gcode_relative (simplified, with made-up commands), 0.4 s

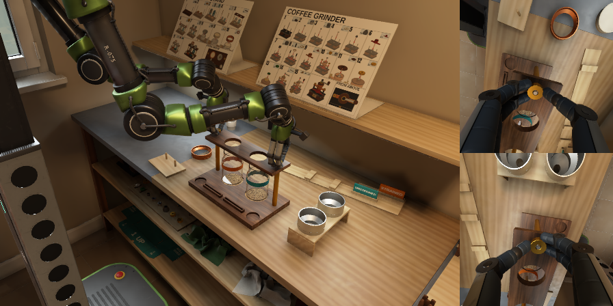R 513 -460 1021, -1 0 -100, -97 -26 1, 16, tips 0 -16 144, 12 15 146, -12 19 146. L 511 -169 1022, -1 1 -100, 98 18 -1, 17, tips 0 18 145, 12 -16 146, -12 -16 146. Base. Camera -248 -1043 1623, 58 62 -52, 73 -68 0

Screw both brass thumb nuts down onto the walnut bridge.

T1 G91 G1 X-0.4 Y-1.5 Z0.8 A0.2 B0.1 C-26.8 S0.8
T2 G91 G1 X0.3 Y-1.6 Z0.9 A0.3 B-0.1 C-31.8 S1.4
T2 M100 (thumb) 0.0 -2.0 -1.0
T2 M100 (index) 0.0 2.0 -0.9
T2 M100 (middle) 0.0 2.0 -0.1
